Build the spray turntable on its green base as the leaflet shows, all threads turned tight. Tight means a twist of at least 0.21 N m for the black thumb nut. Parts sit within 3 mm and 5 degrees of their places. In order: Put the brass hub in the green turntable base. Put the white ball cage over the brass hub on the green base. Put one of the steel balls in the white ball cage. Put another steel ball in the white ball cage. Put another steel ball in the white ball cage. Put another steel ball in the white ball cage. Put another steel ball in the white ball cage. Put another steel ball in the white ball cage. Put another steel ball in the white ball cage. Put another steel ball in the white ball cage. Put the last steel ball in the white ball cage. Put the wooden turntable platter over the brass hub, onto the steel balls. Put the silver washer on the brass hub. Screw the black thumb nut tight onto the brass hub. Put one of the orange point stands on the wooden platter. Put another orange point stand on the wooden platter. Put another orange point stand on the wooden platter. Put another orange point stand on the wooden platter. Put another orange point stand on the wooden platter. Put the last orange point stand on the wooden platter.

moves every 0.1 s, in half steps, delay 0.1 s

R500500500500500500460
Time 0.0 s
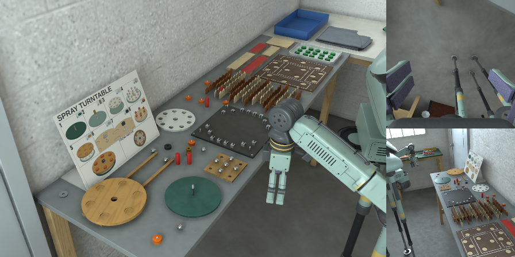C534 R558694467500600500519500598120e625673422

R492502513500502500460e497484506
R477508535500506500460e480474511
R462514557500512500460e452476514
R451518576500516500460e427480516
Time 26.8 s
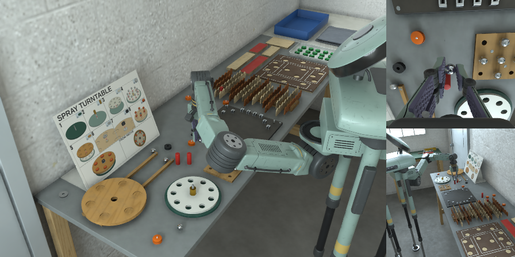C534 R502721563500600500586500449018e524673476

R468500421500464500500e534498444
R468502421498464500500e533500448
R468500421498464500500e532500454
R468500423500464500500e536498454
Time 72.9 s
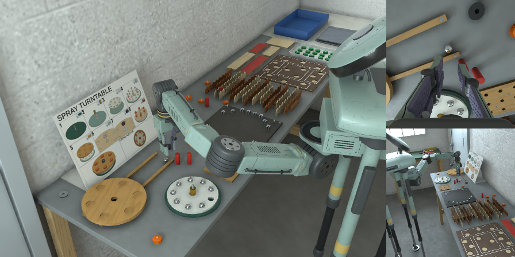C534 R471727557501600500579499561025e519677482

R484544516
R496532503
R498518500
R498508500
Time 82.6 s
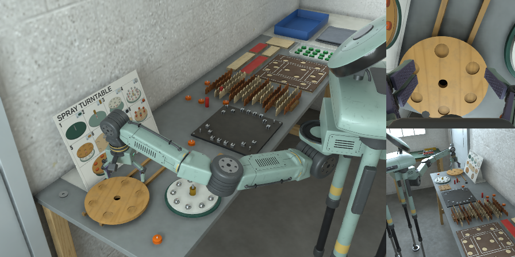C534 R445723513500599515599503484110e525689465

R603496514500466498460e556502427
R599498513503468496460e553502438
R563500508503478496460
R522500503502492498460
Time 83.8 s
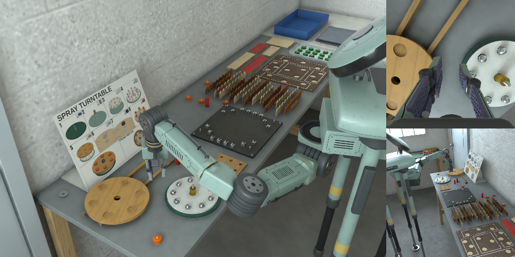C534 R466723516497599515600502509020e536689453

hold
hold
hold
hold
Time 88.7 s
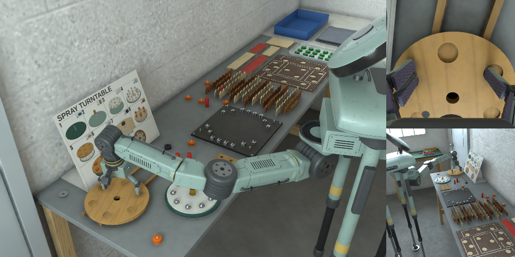C534 R435738512503599516595502470110e518696476

R500476500
R500476500500500500500
R500484500
hold
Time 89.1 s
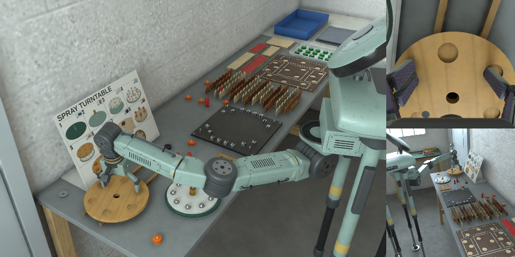C534 R435734512503599517595502470110e518694477

hold
R500498500
R500494500
R506476501498498500500
R514456502498494500500
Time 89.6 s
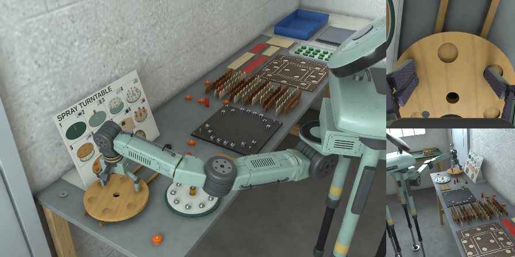C534 R435734512503599517595502470110e518693477

R534450503498488502500e518474468
R554456505498482500500e531482448
R568472507498478500500e536492438
R573484510500476498500e543494437
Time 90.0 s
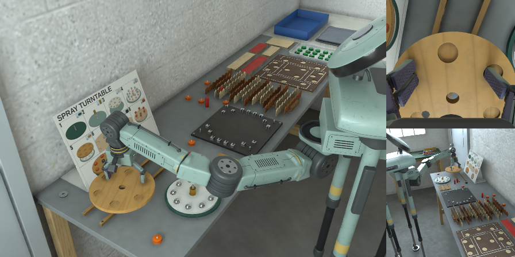C534 R443724513501599515598502481110e524689467

R575494510500476498500
R573496510500476498500
R575498510500474498500
R576498508500474498500e540496457
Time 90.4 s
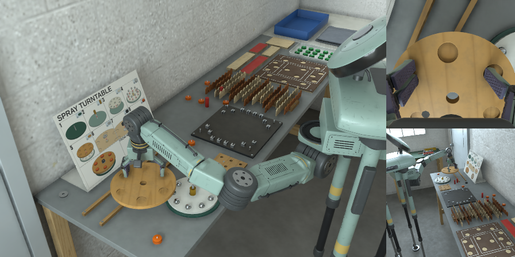C534 R461723516497599515600503502110e533690455

R576496508500474498500e542492459
R576496508500476498500e539492465
R577498510500476498500
R573500510500476498500
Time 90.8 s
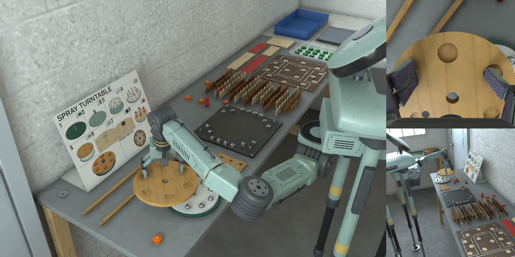C534 R476723517495599515598503519110e542689447

R575502510500474498500
R571510510500476498500e538498471
R546522506500484498500e525502481
R520532503e512514487
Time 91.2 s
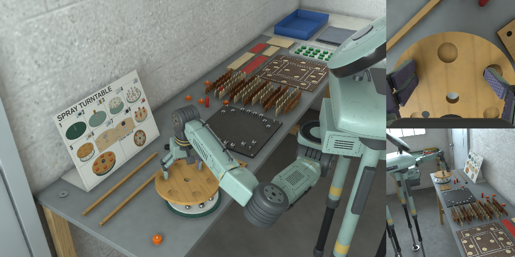C534 R491725519492599514593503536110e549688441

R504528501e503514494
R500516500e500506498
R500504500
hold
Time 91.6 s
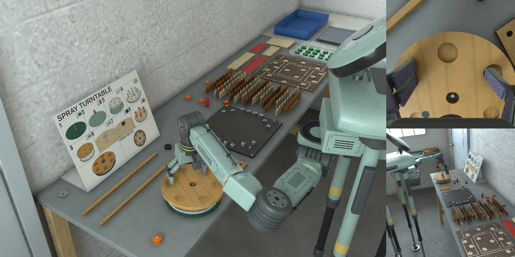C534 R492730519493599514593502538110e550691441

hold
R500504500
R498510500
R498512500
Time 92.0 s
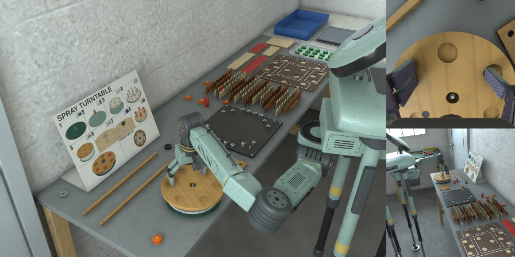C534 R492731519492599514593502538110e549691441

R500510500
R500516500
R502518498500500500490
R502510498500498500490
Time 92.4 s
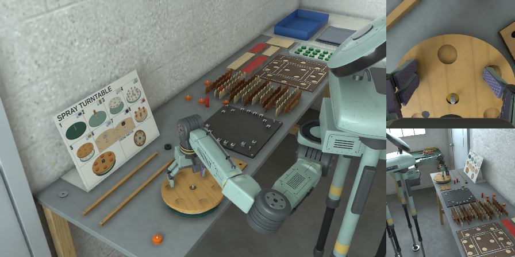C534 R492733520492599514593502537106e549693440

R503506496500498498490
R501506496500500498490
hold
hold
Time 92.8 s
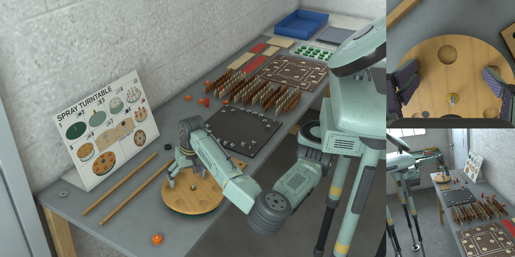C534 R492733520492599514592502538105e549693440

hold
R501496496
R503486496
R503478496
R503482496498500498460
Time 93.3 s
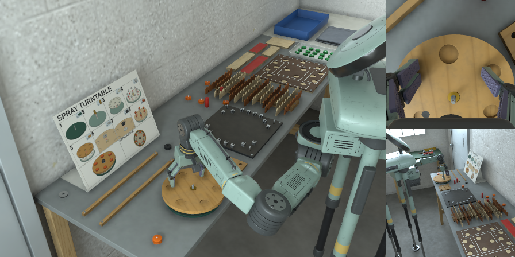C534 R492731520492599515593502538096e549692440

R500490500500500500460e502486502
R500498502500500500460
R500500500500500500460
R500500500500500500460
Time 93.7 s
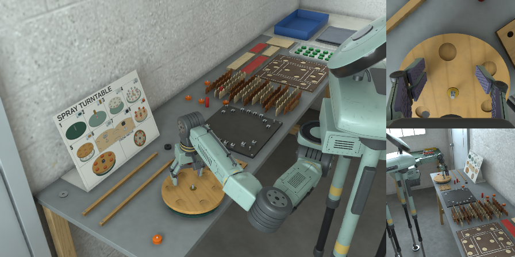C534 R492730520492599514593502538076e550690441

R500500500500500500460
R500500500500500500460
R500500500500500500460
R500500500500500500460
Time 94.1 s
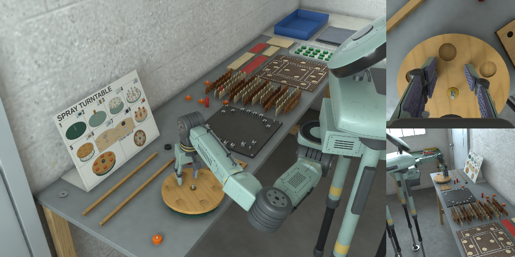C534 R492730520492599514593502538040e549690441

R500500500500500500460
hold
hold
hold
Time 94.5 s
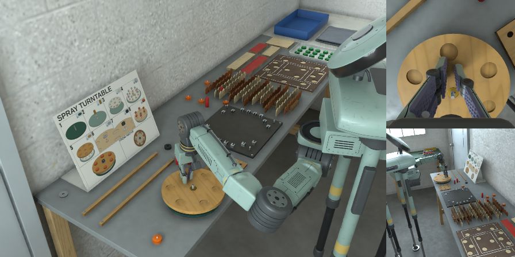C534 R492730520492599514593502538004e550690441

R500496500
R499476506
R497454520500500500540
R493458556498500500500e458462541
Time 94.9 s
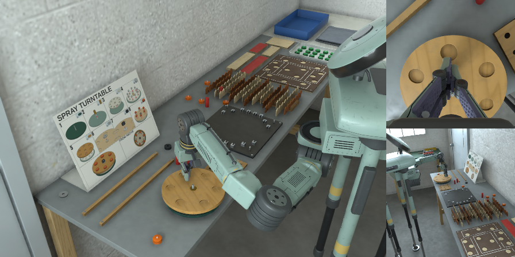C534 R492725521492599514593502538000e548688442

R486476589496502497500e435460564
R481490609494502497500e425466579
R481498609e430474584
R483498609496502499500e436478586
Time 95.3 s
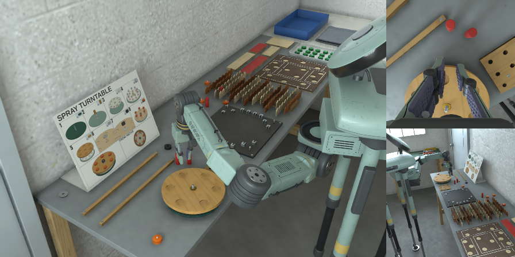C534 R488721543494599511593501537028e533681458

R483500611496502497500e439480593
R481500609496502497500e445484598
R482500603e453488595
R487500581498500500500e468494574
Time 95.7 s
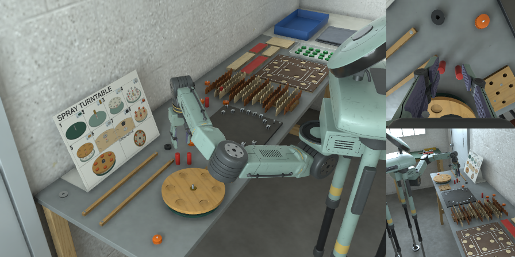C534 R484721566496600508594500535040e521677479

R492500559e478496556
R496502530500500502500
R497500508
hold
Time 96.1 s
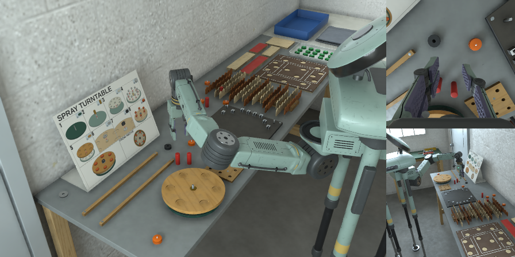C534 R483721574496600507594501535040e518676487

hold
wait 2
B502502502
B507506506
B514512511
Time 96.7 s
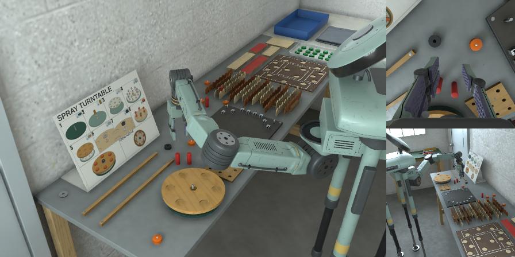C534 R482721572496600507593502536040e517676485

B521520517
B528526523
B533531528
B538536532
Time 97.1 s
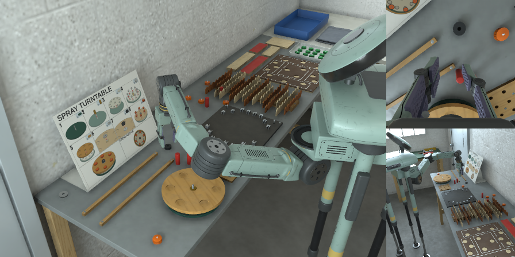C534 R467721556495600507591502541040e506676468

B541539534
B543541536
B544542537
B545542538
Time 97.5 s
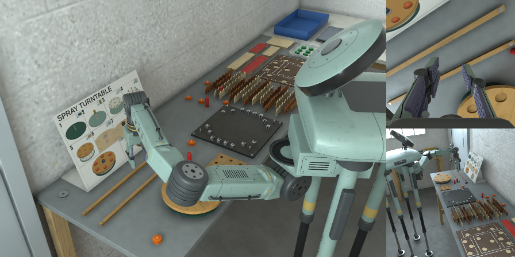C534 R442721523495600507586501550040e489676438

B544541536
B541539534
B536535531
B532530528
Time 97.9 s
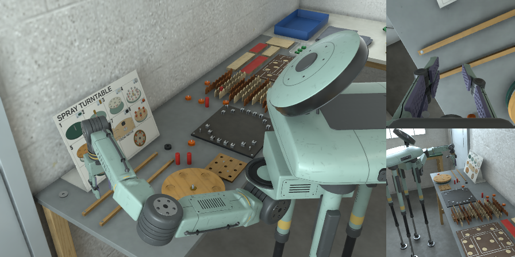C534 R420721485494600506581501559040e476676407

B526524522
B520519516
B514513511
hold
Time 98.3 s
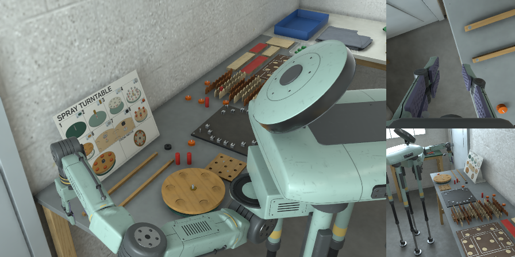C534 R409721463494600506577501564040e471676391

hold
hold
hold
hold
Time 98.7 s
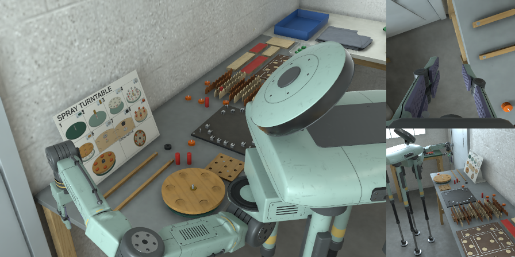C534 R409721462494600506577501564040e471676391

hold
hold
R489500521
R476502545498500498500
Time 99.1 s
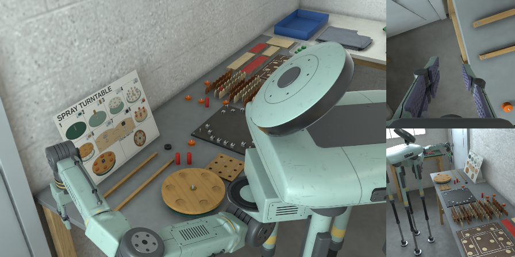C534 R408721463494600506576501564040e470676392

R463504568496502497500
R455504579496502497500e450496586
R454502587496502497500e453496595
R454502587498502498500e456502599
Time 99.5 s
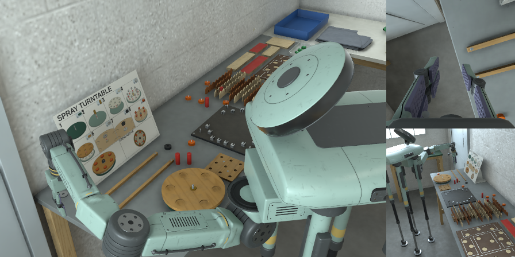C534 R399722479496600503577501563040e460676410

R452504590498502498500e462508606
R452504586496502497500e469510613
R452508584e474514616
R452520584498502500500e482520619
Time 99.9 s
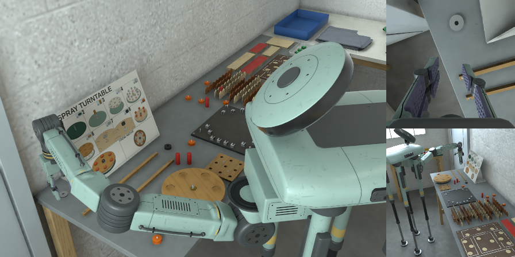C534 R389723498499600501578500562040e452679435

R462538570498502500500e489524599
R471552555
R482552530500500502500
R492542511
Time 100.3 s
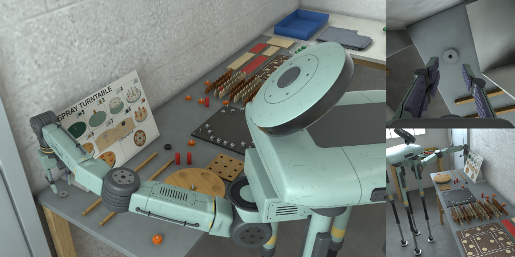C534 R382733510500600500579500562040e450685452

R498524502
R498508500500500500500
hold
R500500500
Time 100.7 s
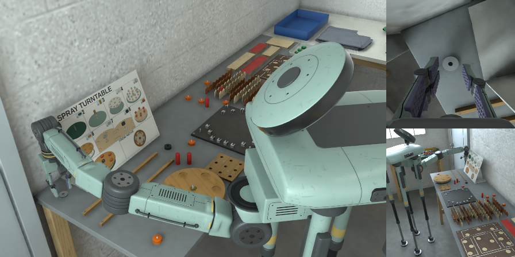C534 R382735511500600500579500562040e450686452

R500502498
R500510500503500504500
R500520500505500509500
R500526500505500507500
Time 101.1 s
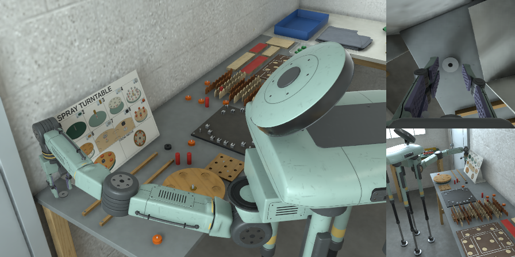C534 R382738510497600502579501562040e449687448

R500524500
R502514500
hold
hold
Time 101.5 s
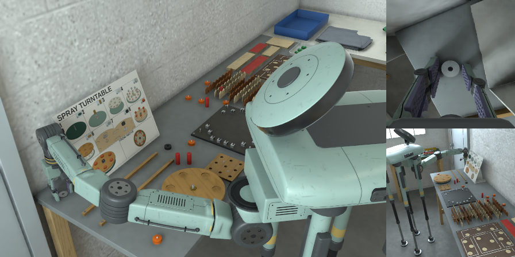C534 R382740510496600503579501562040e449689446

R500504500500500500490
R500504500500500500490
R500504500500500500490
R500504500500500500464
R500504502
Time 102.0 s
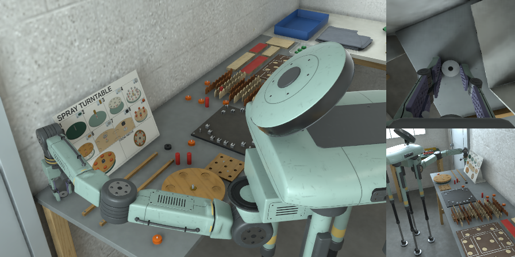C534 R382740510495600503579502562030e449689445

hold
hold
hold
R505476495
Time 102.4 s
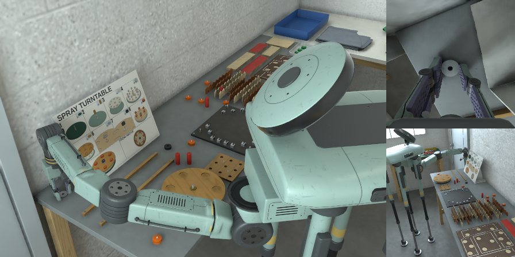C534 R382740510496600503579502562029e449689446

R512446487e508466483
R530424472e511450461
R550426458498500498500
R570448447499500496500
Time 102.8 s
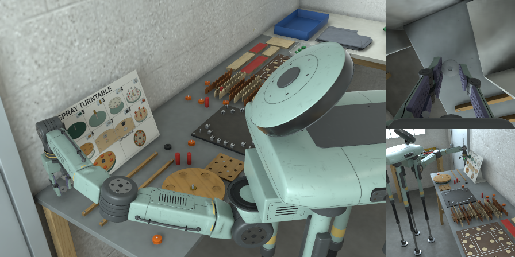C534 R387729506495600503579502562029e451680437

R585472439497500494500
R595484442e529476405
R601486451499500496500e534476412
R607486466499500496500e531478432
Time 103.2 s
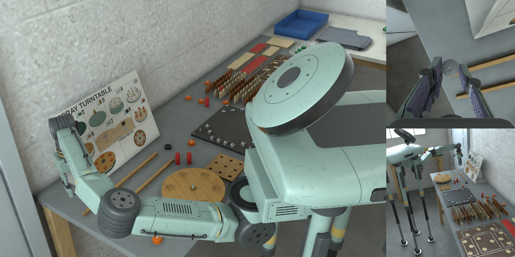C534 R405723494497600501579502562029e458675416

R610486478497500494500e529480445
R612484493e528478459
R612482505e524478471
R613482513e510496483
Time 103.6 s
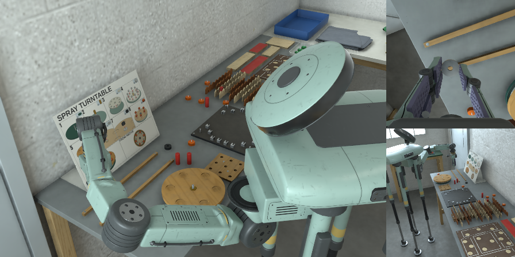C534 R432719491499600500579501562029e464670407

R610484521e499510494
R609484527e497500506
R609482531e500482516
R609482533e493490525
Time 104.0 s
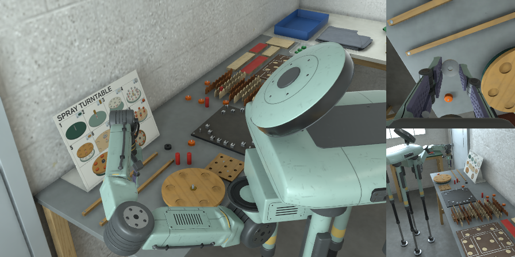C534 R453716495499600500579501562029e464668407

R607484532e483504536
R606484534e486490543
R610482535e483490552
R610482535e479494564
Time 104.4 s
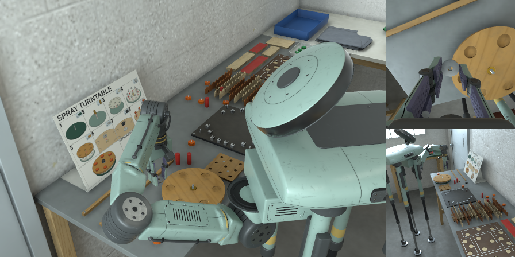C534 R476712502499600500579501562029e461666416

R601488532e479500568
R579494525e479508564
R558502520e485508548
R529508510
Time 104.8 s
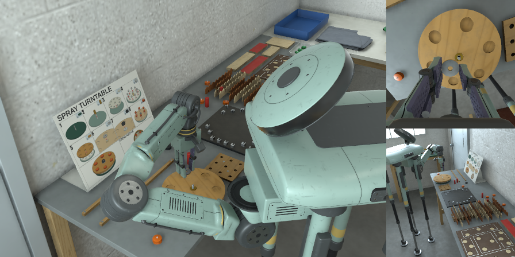C534 R495710508499600500579501562029e458667429

R510508503500500498500
R500506500
hold
R500500500
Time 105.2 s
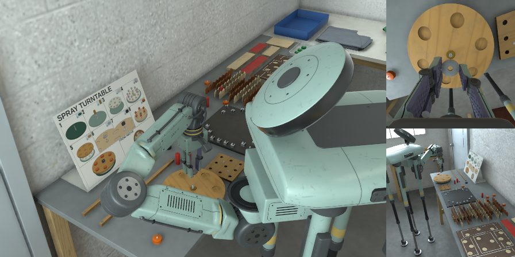C534 R498712509500600500579500562029e457667429

hold
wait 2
R500524502503500504500
R500550502505500507500
R500560500503500506500
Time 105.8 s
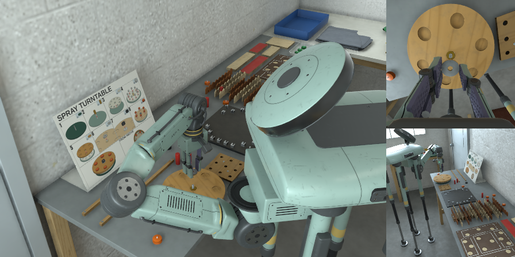C534 R498717509497600502579501562029e457669429

R500552500
R502536500
R500522500
R500512500
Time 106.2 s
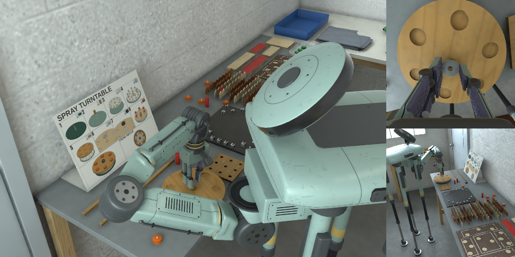C534 R498725509496600502579502562029e455672429

R500512500
R500518500
R500520500
R500512500
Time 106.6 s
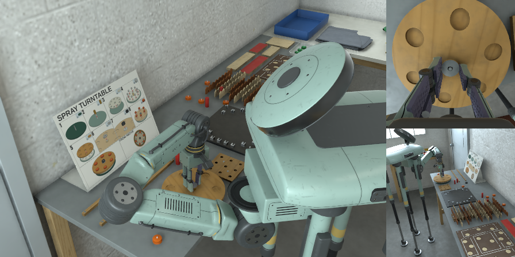C534 R498729509496600502579502562029e455673429

hold
hold
R500500500500500500511
hold
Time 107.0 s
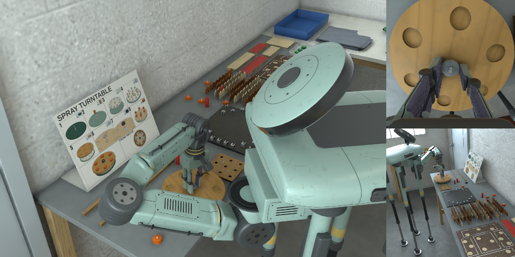C534 R498730509496600502579502562029e455673429

hold
hold
hold
hold
R497478508
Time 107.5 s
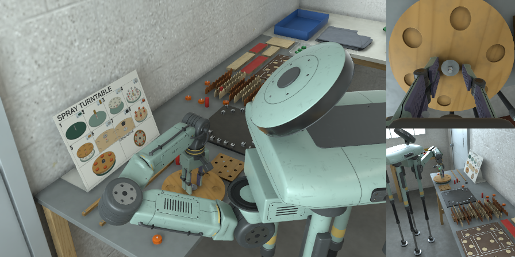C534 R498730509496600502579502562040e455673429

R491460521e506478513
R481464552e500484542
R469478581498500498500e484518577
R463492596e482528588
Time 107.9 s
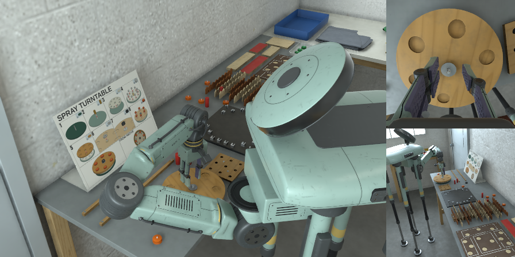C534 R495723517496600502579502562040e454672439

R463500598
R463500598500500500500
R463500598
R463502596e510504576
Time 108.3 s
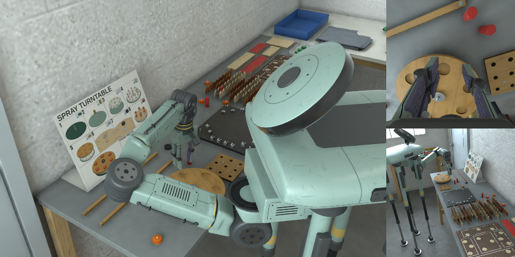C534 R486722538498600501579501562040e454675457

R463502596500500500500e515502573
R463500598e520506579
R461502598e522510580
R463508596502500500500e526512578
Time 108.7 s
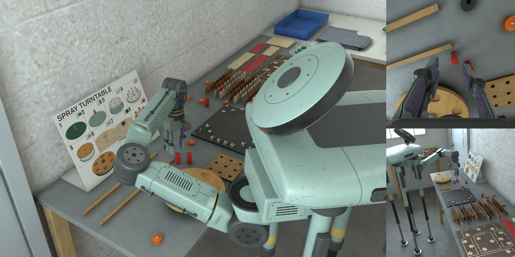C534 R479723559499600500579501562040e458676475

R463516594502500498500e530514579
R469534581e527514566
R475548563e521518551
R485552538502500502500
